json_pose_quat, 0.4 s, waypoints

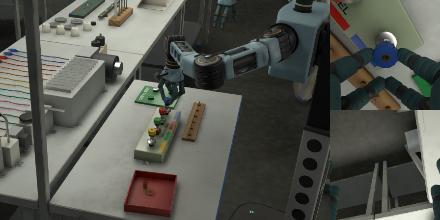R 426 -205 284, 0 0 -100, 0 100 0, 112, tips 19 -66 131, 19 66 131, -19 66 131, -19 -66 131. L 430 270 105, 0 0 -100, 94 -33 0, 21, tips 19 19 131, 19 -18 131, -19 -6 127, -19 6 127. Base. Camera -331 1830 981, 40 -79 -47, -88 -48 6
{"right": {"position": [0.426, -0.205, 0.284], "rotation": [0.001, 0.000, -1.000, 0.000], "gripper": 0.112, "thumb": [0.019, -0.066, 0.131], "index": [0.019, 0.066, 0.131], "middle": [-0.019, 0.066, 0.131], "ring": [-0.019, -0.066, 0.131]}, "left": {"position": [0.430, 0.270, 0.105], "rotation": [0.002, -0.815, -0.579, -0.001], "gripper": 0.021, "thumb": [0.019, 0.019, 0.131], "index": [0.019, -0.018, 0.131], "middle": [-0.019, -0.006, 0.127], "ring": [-0.019, 0.006, 0.127]}, "base": [0.000, 0.000, 0.000]}

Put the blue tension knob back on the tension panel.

{"right": {"rotation": [0.000, 0.000, -1.000, 0.000]}, "left": {"position": [0.418, 0.286, 0.104], "rotation": [0.001, -0.998, -0.069, -0.002], "gripper": 0.007, "thumb": [0.019, 0.008, 0.127], "index": [0.019, 0.002, 0.123], "middle": [-0.019, 0.001, 0.124], "ring": [-0.019, 0.000, 0.124]}}
